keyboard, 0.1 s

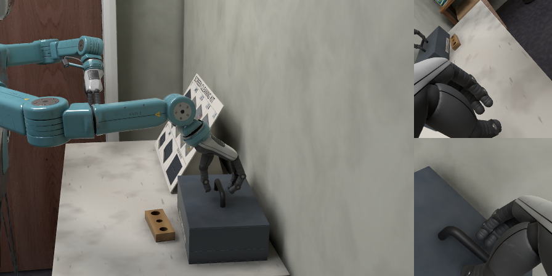R 46 545 1227, -1 100 -1, 99 1 14, 41, tips 15 19 125, 21 75 125, 4 75 125. L -355 529 1753, 0 100 0, -33 0 94, 20, tips 16 -29 124, 21 -64 125, 4 -64 125. Base. Camera 665, 1 33 95, 100 -3 0

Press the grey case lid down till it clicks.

R> r2 x1
